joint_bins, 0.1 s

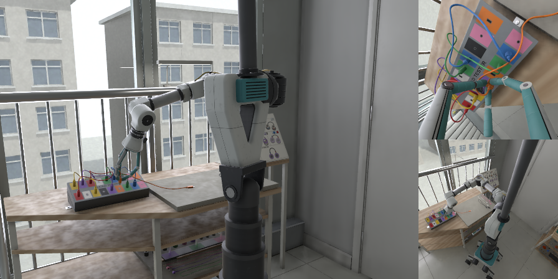R joints 96 23 -107 94 -110 58 90, 604 54 109, 40 18 -90, -91 22 -36, 7, tips 0 -9 198, 10 5 200, -8 4 199. Torso joints 348. Base. Camera -628 870 533, 65 -74 -18, -75 -66 -1

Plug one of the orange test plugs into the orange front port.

128 128 128 128 128 128 128 0 128 128 128 128 128 128 128 128 128 128 128 128 128
